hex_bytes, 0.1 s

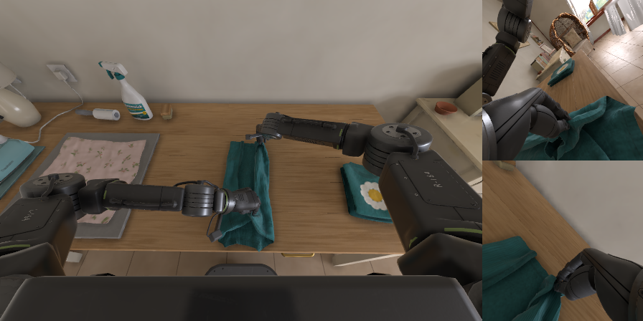R 79 556 495, 0 100 0, -11 0 99, 0, tips 12 35 104, 18 43 105, 3 41 105, -11 38 102, -24 40 92. L 34 526 184, 22 97 7, -93 23 -28, 0, tips 10 -37 103, 19 -41 105, 3 -43 106, -11 -38 103, -23 -40 91. Base. Head 0 54. Camera 1403, 0 81 58, 100 0 0

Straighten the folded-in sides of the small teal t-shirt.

80B800803800800800FF68008008008008008008008008008008008008008008007FA81280D8067FB7F5FFF800800800800800800800800800800800800800800800800800800800800
